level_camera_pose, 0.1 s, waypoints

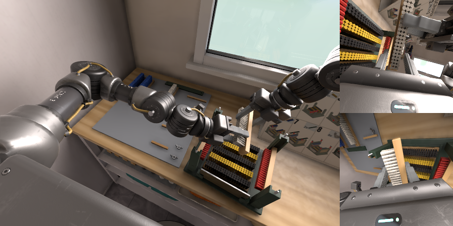R 267 446 354, -39 91 16, 84 43 -34, 45. L 225 448 286, 92 40 0, 39 -91 -16, 41. Base. Camera 630, 0 76 66, 100 0 0
R567612338461591516584543466045 L556612321592540500539409484041 B500500500

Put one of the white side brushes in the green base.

R567611338462591516584541465035 L556612321592540500539410484041 B500500499
